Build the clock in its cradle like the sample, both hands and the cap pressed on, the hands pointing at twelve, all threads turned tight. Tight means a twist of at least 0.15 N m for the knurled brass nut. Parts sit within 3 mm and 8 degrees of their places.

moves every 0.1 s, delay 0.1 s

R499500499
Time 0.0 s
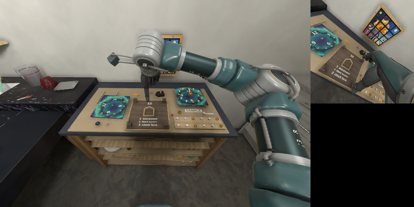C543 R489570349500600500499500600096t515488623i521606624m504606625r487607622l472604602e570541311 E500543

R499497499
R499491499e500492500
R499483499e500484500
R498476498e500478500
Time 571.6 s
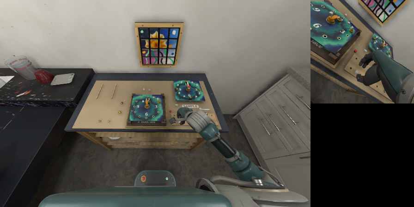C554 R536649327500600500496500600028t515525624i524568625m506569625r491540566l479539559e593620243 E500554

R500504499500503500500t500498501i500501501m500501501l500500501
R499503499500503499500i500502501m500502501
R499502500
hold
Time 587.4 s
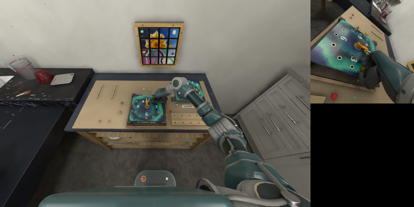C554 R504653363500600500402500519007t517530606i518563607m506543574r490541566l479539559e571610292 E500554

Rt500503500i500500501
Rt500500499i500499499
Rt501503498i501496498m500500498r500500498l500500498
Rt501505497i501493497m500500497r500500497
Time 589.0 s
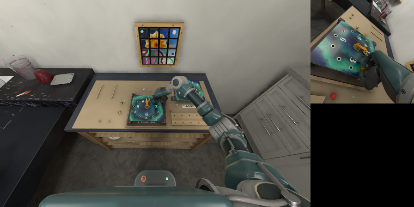C554 R504651363500600501402500519005t518532606i518560608m507544564r490542557l478541552e572609292 E500554

R499482499t500507497m500501499r500501499
R499479499
R499475499
R499473498
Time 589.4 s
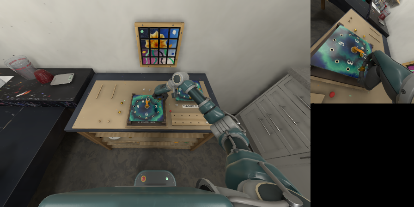C554 R504642363500600501402500519005t517532606i518560608m506545563r490542556l478541551e573606294 E500554

R499477498
R499483499
R499491499
hold
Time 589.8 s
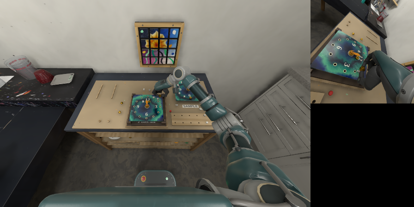C554 R505635363500600501402500519005t517532606i518560608m506545562r490542556l478541551e574604295 E500554

hold
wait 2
R505501495503502499500
R512502491507504497500
R520504486511506496500
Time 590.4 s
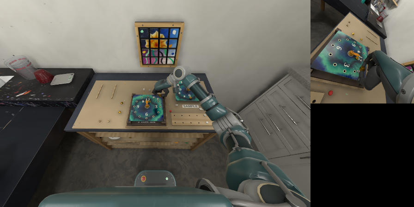C554 R505635362501600502402500520005t517532606i518560608m506545562r490543556l478541551e575604294 E500554

R523505484513507495500
R526507483515508494500
R526507483516508493500
R527507482516509493500
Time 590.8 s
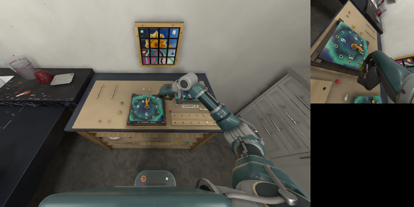C554 R516637357510597522405503531005t517532606i518560608m506545562r490543556l478541551e589607280 E500554

R527507481516509493500
R527507482516509494500
R527507482516508494500
R526507483516508493500
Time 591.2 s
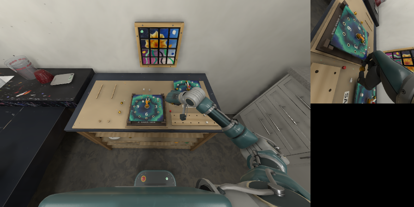C554 R529640351522588541410502544005t517532606i518560608m506545562r490543556l478541551e599607264 E500554

R524508483516508493500
R517507484516505492500
R509507486517502491500
R502507488517500490500
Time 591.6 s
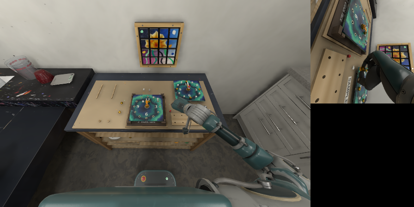C554 R538642345535574557414500552005t517532606i518560608m506545562r490543556l478541551e602609249 E500554

R499507488517499490500
R498506488517498490500
R499507488517498490500
R499507489517498490500
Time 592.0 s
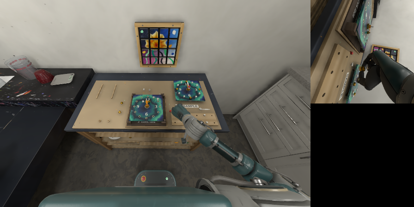C554 R539645341542553573414499550005t517532606i518560608m506545562r490543556l478541551e598615236 E500554

R499507489517499490500
R499507489517499490500
R499506490515499491500
R499509493512499493500e476512471
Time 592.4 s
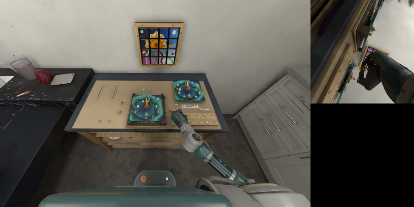C554 R539646338546532583413499549005t517532606i518560608m506545562r490543556l478541551e591620225 E500554

R499513495508499495500e477510478
R500515497504499497500
R500513499
R499508500501500499500
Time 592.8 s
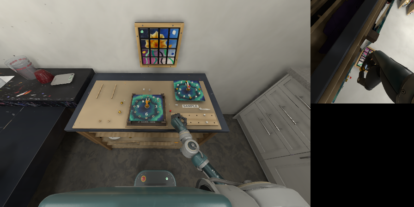C554 R539651336546519587412499547005t517532606i518560608m506545562r490543556l478541551e582625215 E500554

R499503500
hold
hold
hold
hold
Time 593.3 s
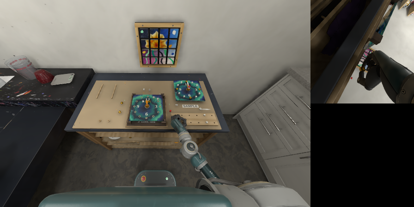C554 R539653336546517587412500547005t517532606i518560608m506545562r490543556l478541551e580626214 E500554

hold
R499501500
R499503500
R499505500
R499505499
R500505499
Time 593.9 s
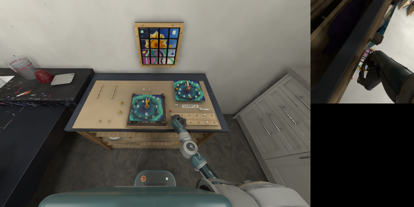C554 R539654336546517587412500547005t517532606i518560608m506545562r490543556l478541551e579626214 E500554

R499504499
R499503500
R499502500
R499502500
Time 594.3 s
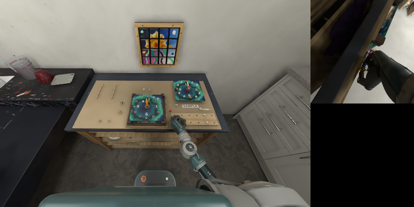C554 R539656336546517587412500547005t517532606i518560608m506545562r490543556l478541551e577627213 E500554

R499502499
R499502499
hold
R500501500
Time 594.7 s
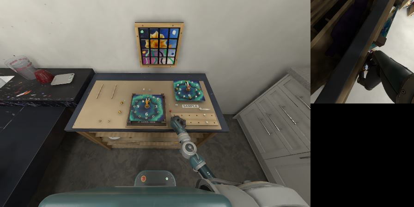C554 R539657336546517587412500547005t517532606i518560608m506545562r490543556l478541551e576627213 E500554

R500501500
R499502500
hold
R499501500
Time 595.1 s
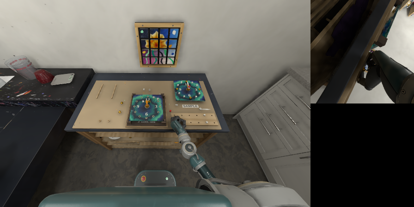C554 R539658336546517587412500547005t517532606i518560608m506545562r490543556l478541551e576628213 E500554

R499501500
R499502500
R499499500
hold
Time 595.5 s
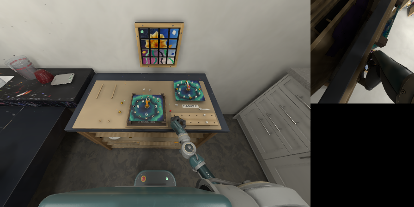C554 R539658336546517587412500547005t517533606i518560608m506545562r490543556l478541551e575628213 E500554

hold
hold
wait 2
Rt501504499i501495498
Rt500501500i500499500
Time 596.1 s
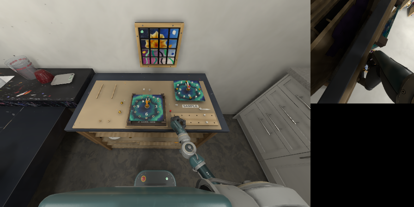C554 R539658336546517587412500547005t517533606i518560608m506545562r490543556l478541551e576628213 E500554

R499500499t500499500i500501500
Rt500498500i500501500
Rt500498499i500502499
Rt500497499i500502499
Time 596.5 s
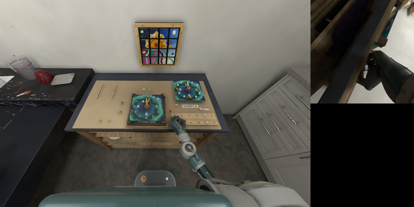C554 R539658336546517587412500547007t517531607i518562608m506545562r490543556l478541551e575628212 E500554

Rt499493500i499507499m500499503r500499502l500499502
Rt499493501i499507500m500498507r500499504l501497503
Rt500496500m500498507r500497505l501498505
Rm500500507r500499506
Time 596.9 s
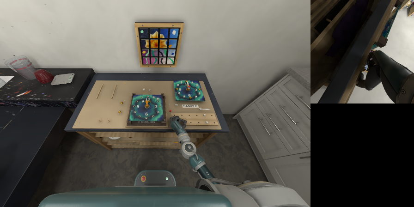C554 R539658336546517587412500547018t516523607i517569607m506543568r490541559l479539554e575628212 E500554

Rm500500505
Rr500501503l500500502
Rr500500502
Rm500500501r500500502l500500502
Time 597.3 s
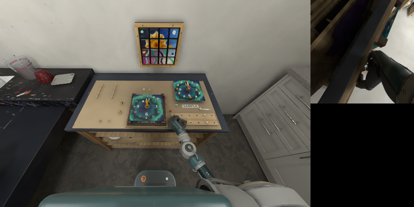C554 R539658336546517587412500547018t517523606i517570607m506543574r490541564l479539558e575628212 E500554

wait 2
R499499500
R499498500
R499496500
R499495500
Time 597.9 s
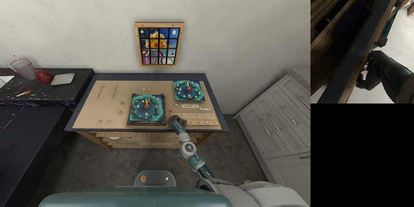C554 R539658336546517587412500547018t517523606i517570607m506543574r490540566l478539559e576628213 E500554

R499492500
R499489499
R499486499
R499485500
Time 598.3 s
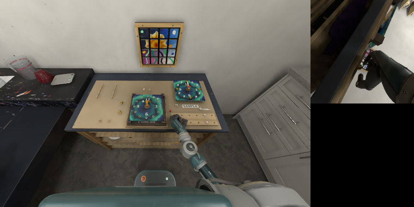C554 R539654336546517587412500547018t517523606i517570607m506543574r490540566l478539559e578627213 E500554

R499486500
R499489500
R499492499
hold
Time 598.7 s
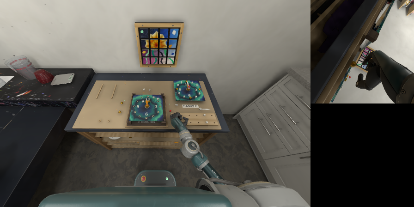C554 R539649336546518587412500547018t517523606i517570607m506543574r490540566l478539559e582624215 E500554

hold
hold
R499498500496501502500
R499496501492502505500
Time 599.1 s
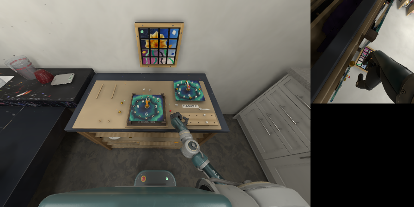C554 R539649336546518587412500547018t517523606i517570607m506543574r490540566l478539559e583624215 E500554

R499494501489503507500
R498495500487503508500
R498494500485503509500
R498494500484504510500
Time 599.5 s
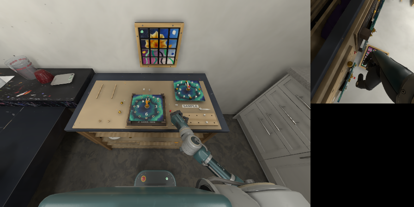C554 R538647336547539579414499551018t517523606i517570607m506543574r490540566l478539559e592620226 E500554

R498494500483504510500
R498494500483503511500
R498494500483503511500
R499494500483504510500
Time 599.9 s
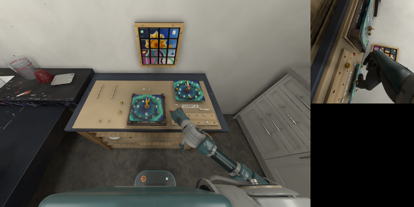C554 R538646336543561567417499555018t517523606i517570607m506543574r490540566l478539559e597617234 E500554

R499495500483503510500
R500497500484501510500
R501499500484499510500
R500501499483498511500
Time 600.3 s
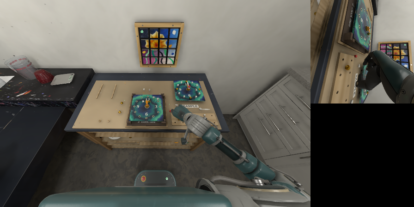C554 R538645335535580549418501558018t517523606i517570607m506543574r490540566l478539559e601612243 E500554

R500502499483497511500
R501504499483496511500
R501504499484496510500
R501503499484497510500
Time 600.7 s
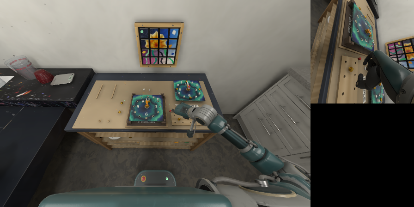C554 R538647334519594527415502553018t517523606i517570607m506543574r490540566l478539559e606604250 E500554

R500503499484497510500
R500503499486497510500
R500502499488497508500
R500501499490498506500
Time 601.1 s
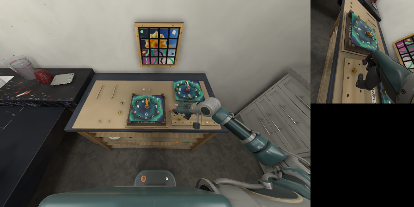C554 R538649333506599510413501549018t517523606i517570607m506543574r490540566l478539559e607602254 E500554

R499501499493498505500
R499501499495499503500
hold
R499500499
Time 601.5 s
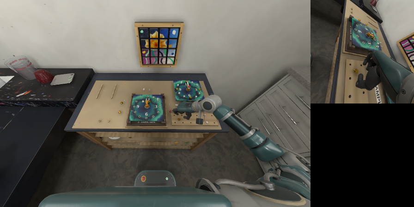C554 R538649333500600500412500547018t517523606i517570607m506543574r490540566l478539559e606602256 E500554

R499500499500500500500
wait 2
Re503496500
Re509485504
Re513476508
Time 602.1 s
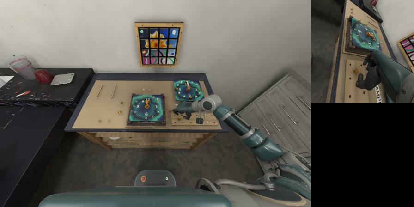C554 R538649333500600500412500547018t517523606i517570607m506543574r490540566l478539559e607600257 E500554

Re513474509
Re511475508
Re509476508
Re508477508
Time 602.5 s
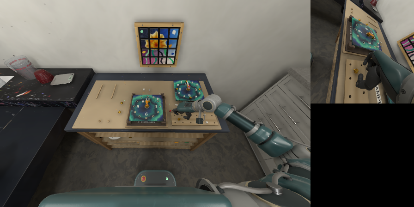C554 R538649333500600500412500547018t517523606i517570607m506543574r490540566l478539559e611590261 E500554

R499500498e507479508
Re506480507
Re504481508
R499499499500500501500e503485506
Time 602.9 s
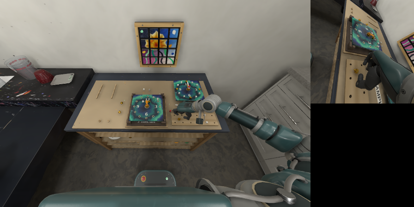C554 R538649333501600500412500547018t517523606i517570607m506543574r490540566l478539559e613581265 E500554

Re502492502
hold
hold
hold
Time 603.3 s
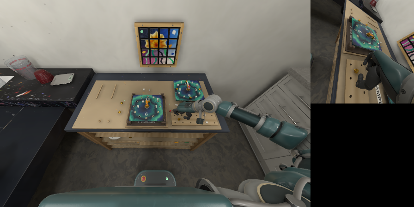C554 R538649333500600500412500547018t517523606i517570607m506543574r490540566l478539559e614580265 E500554

R498509500500501500500
R498517500500502500500
R498519500
R498513500500501500500
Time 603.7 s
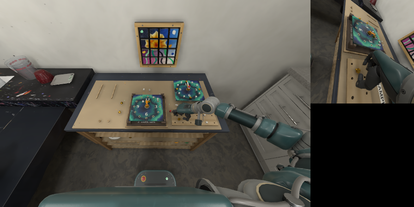C554 R538654333500600500413500549018t517523606i517570607m506543574r490540566l478539559e613581266 E500554

R498507499
hold
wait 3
R499501499t500501500i500499500
R499502500t500504499i500497499m500500499r500500499l501500499
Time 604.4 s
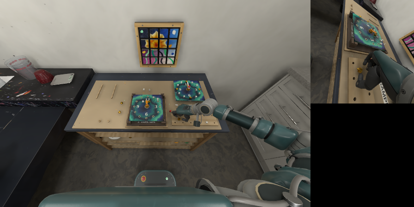C554 R537657333500600500413500549018t517523606i517570607m506543574r490540566l478539559e612583266 E500554

R499504500t500501500i500499500m500501500r500500501l501500500
R499505500t500503499i500497499m500500499r500500499
R499506499t500499500i500499500m500500501r500500501l500500501
R499506499t500500501i500501501
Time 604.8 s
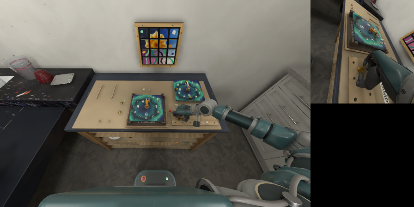C554 R537659334499600499413500549014t517526605i517567607m506544574r490540565l479539559e612584266 E500554

R499505499t500499501
R499504499
R499503499
R499502499
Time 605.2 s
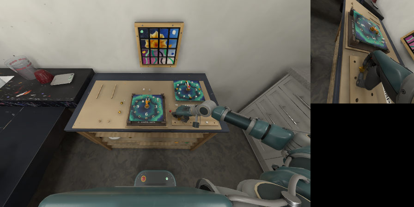C554 R537661334500600500413500549015t517525606i517569608m506543575r490540566l479539560e612585267 E500554

R499502499
R499502499
R499502499
R499499499
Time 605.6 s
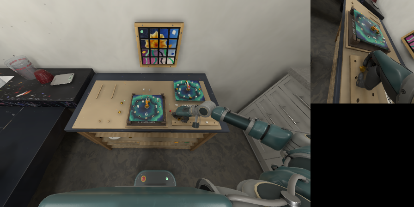C554 R537662334499600500413500549015t517525606i517569608m506543575r490540566l479539560e611585267 E500554

hold
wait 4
R499500499501500499500
hold
hold
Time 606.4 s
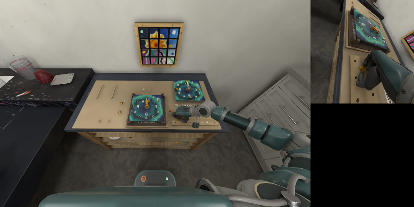C554 R537662334500600500413500549016t517525606i517569608m506543575r490540566l479539560e611585267 E500554

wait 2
R498500498t500505500i500495500
R498499498t501505500
Ri501495500
Ri500495500
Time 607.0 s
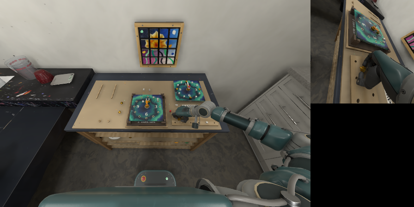C554 R537662333500600500413500549009t517529606i517565608m506543575r490540566l479539560e611585267 E500554

R499499499t500501500i501495500
Rt500502500i501495500
Rt500499499i500499499
Rt500502498i500497498m500500498r500500498l500500499
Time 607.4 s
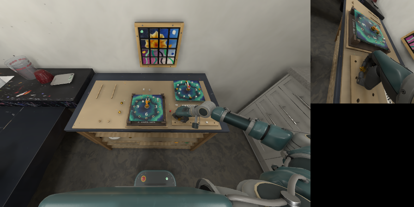C554 R537661333500600500413500549007t518530607i518560608m506543575r490540566l479539560e611585266 E500554

Rt501505497i501495496m500500497r500500497l501500497
Rt500507498i501494497m500500497r500500497
Rt500506498i501493497m500500497r500500497l501501497
Rt500506498m500500497r500500497
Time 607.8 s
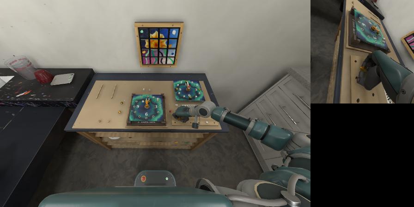C554 R537661333500600500413500549005t518532606i518560607m507544572r490540563l479539557e611585266 E500554

Rm500500497r500500497l500500498
Rm500500497r500500497l500500498
R499499499
R499498499m500500497r500501497l500501498
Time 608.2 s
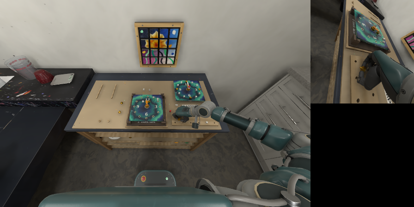C554 R537661333500600500413500549004t518533606i518560608m507544567r490540559l479540554e611585266 E500554

R499496499
R499494499m500500497l500501498
R499491499m500501498r499501498
R499489499
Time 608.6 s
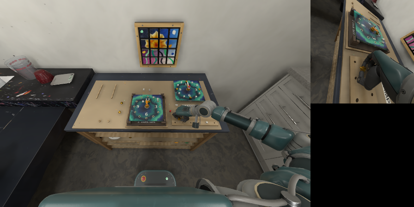C554 R537660333500600500413500549004t518533606i518560608m507544564r490541557l478541552e612585266 E500554

R499486499
R499482499
R499480499
R499482499500499500500
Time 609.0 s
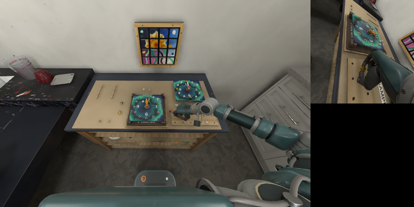C554 R537653333500600500413500549005t518533606i518560608m507545563r490542556l478541551e613582266 E500554

R499486499
R499491499
hold
hold
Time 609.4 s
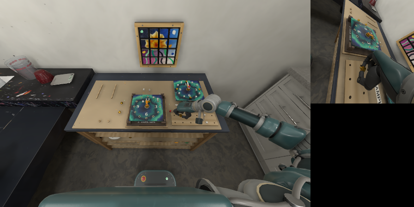C554 R537649333500600500412500548005t518533606i518560608m507545563r490542556l478541551e614580265 E500554

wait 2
R499498500504501498500
R499496500508501495500
R498495500512501493500
R498494501513501492500
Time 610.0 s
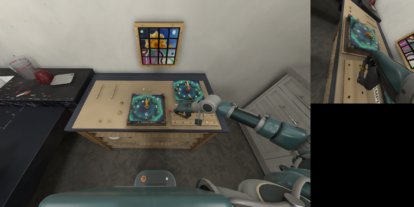C554 R537648334504600507413500549005t518533606i518560608m507545563r490542556l478541551e614580264 E500554

R498494502515501491500
R499493502516501490500
R499493502517501490500
R499493503517501490500
